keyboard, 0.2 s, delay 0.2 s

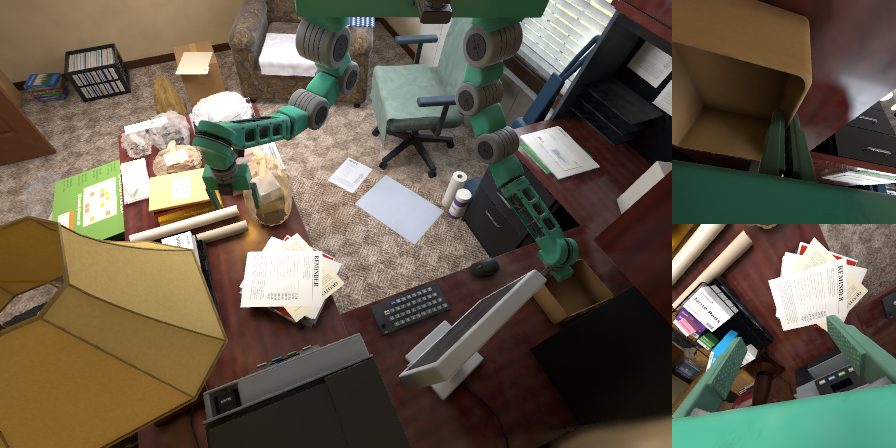R -275 821 625, 0 100 0, 100 0 1, 104. L 786 1176 589, 40 91 15, -36 0 93, 3. Base. Camera 1240, 1 83 56, 100 -1 0

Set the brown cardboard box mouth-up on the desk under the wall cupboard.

L> z29
